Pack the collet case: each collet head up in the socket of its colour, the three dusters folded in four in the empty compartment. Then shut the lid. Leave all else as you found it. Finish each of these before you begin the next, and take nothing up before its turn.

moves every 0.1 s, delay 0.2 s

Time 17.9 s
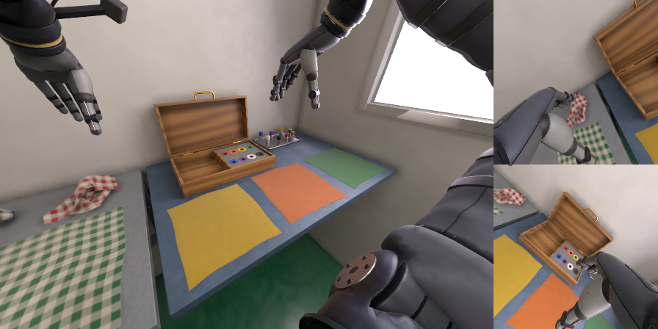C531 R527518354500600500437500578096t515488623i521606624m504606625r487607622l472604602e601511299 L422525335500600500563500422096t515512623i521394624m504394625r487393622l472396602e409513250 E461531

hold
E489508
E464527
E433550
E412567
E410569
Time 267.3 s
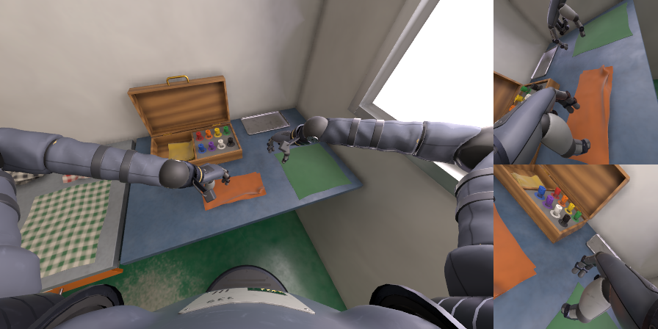C551 R534626367500600500444500583058t515511624i523583626m506583625r490540566l479539559e610554301 L475632329500600500435500424057t515489625i524417626m506417626r490459566l479461559e388546298 E500552

R520498534501505500500 L508498510500515500500e506494505
R520498534500505500500 L508498510500516500500e510494507
R520498533500505500500 L509499510500515500500e511492508
R519498532500505500500 L508499510500514499500e512491508
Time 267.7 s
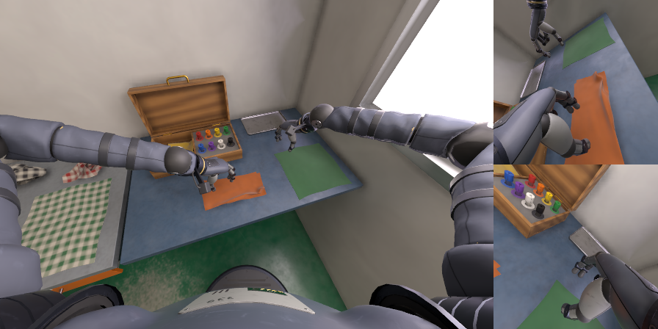C551 R542625380500600500450500586058t515511624i523583626m506583625r490540566l478540559e608554303 L478631333500600500421500439057t515489625i524417626m506417626r490459566l479461559e390544299 E500552

R518498530501504499500 L507499508500513500500e510494507
R516498526501504499500 L506499507500512500500e508499506
R513499521500503500500 L505500505500510500500e504504504
R510498517500503500500 L504499505500508500500e501508502
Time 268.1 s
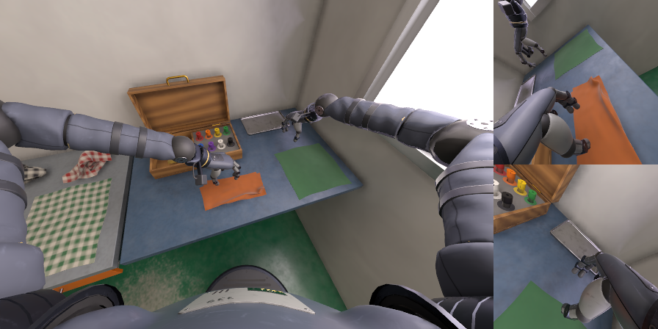C551 R550624393500600500455500589058t515511624i523583626m506583625r490540566l478540559e603555306 L481630337500600500410500457057t515489625i524417626m506417626r490459566l479461559e395540303 E500552

R507499512 L503499503500506500500
R505499508501501500500 L502500502500504500500
R503499504
R501500501
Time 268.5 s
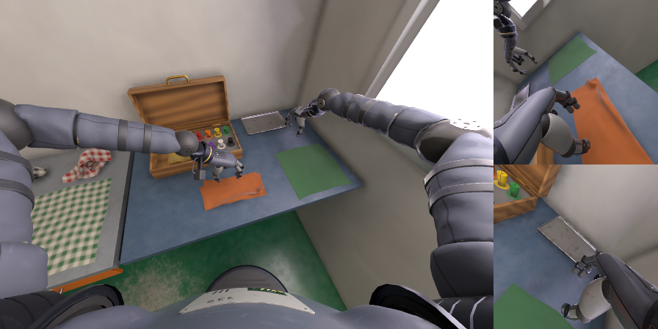C551 R554623400500600500459500591058t515511624i523583626m506583625r490540566l478540559e599557309 L483630339500600500405500468057t515489625i524417626m506417626r490459566l479461559e397543304 E500552

hold
hold
L501503498
L503506496500501500500
L506510493500502500500
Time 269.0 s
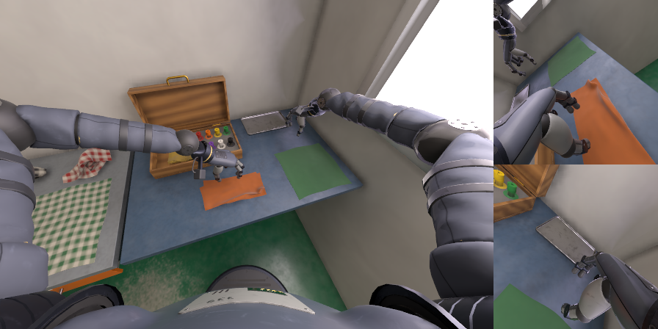C551 R554623401500600500459500591058t515511624i523583626m506583625r490540566l478540559e598558309 L483630339500600500405500468057t515489625i524417626m506417626r490459566l479461559e397544305 E500552

L507513492
L507518493500501500500
L506521494500502500500e502519503
L503520497e498525500
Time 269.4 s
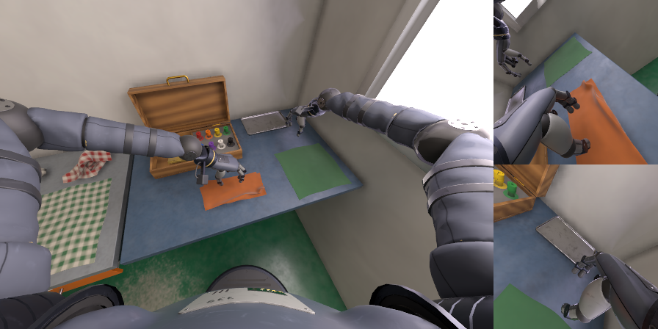C551 R554623401500600500459500591058t515511624i523583626m506583625r490540566l478540559e598557309 L486635337500600500405500470057t515489625i524417626m506417626r490459566l479461559e400546307 E500552

L500517499
L499513500
L500509500
hold
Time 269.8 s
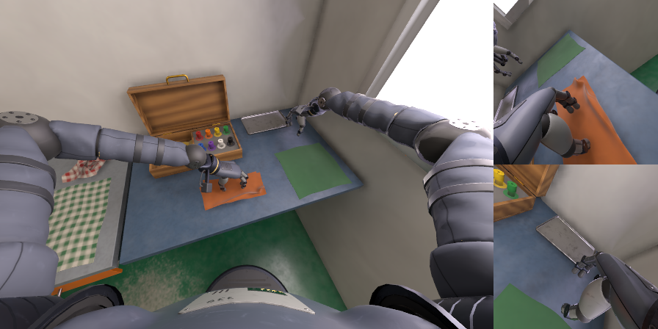C551 R554622401500600500459500591058t515511624i523583626m506583625r490540566l478540559e599557309 L487643335500600500404500471057t515489625i524417626m506417626r490459566l479461559e400553307 E500552

hold
hold
L500502500500500500500t500496500i500504500m500504500
Lt500495500i500505500m500505500
Li500505500m500505500
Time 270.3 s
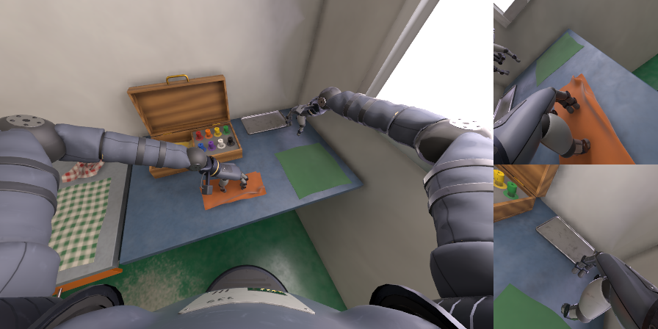C551 R554622401500600500459500591058t515511624i523583626m506583625r490540566l478540559e599557309 L487644335500600500404500471057t515489625i524417626m506418625r490459566l479461559e400554307 E500552

Lt500496500i500505500m500505500
Lt500496500i500505500m500505500
Lt500496500i500506500m500505500
Lt500496500i500506500m500505500
